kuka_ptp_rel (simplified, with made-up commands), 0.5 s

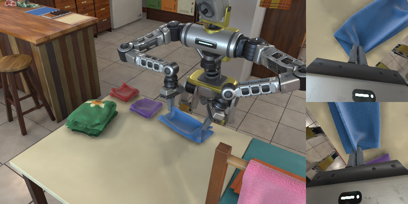R joints 74 31 -91 122 -113 83 12, 345 -45 881, 12 12 -99, 98 -18 10, 3. L joints 95 60 -117 128 -111 49 19, 375 159 881, 23 -31 -92, -82 -57 -1, 4. Torso joints 413. Base. Camera 1286 509 1659, -68 -48 -56, -58 81 1

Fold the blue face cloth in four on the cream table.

R: PTP_REL {A1 -1.36, A2 -0.18, A3 -1.37, A4 1.33, A5 -3.11, A6 -0.53, A7 1.92}
R: GRIP(0.0)
L: PTP_REL {A1 -1.93, A2 1.20, A3 -0.81, A4 1.65, A5 -4.73, A6 -1.08, A7 2.20}
L: GRIP(0.0)
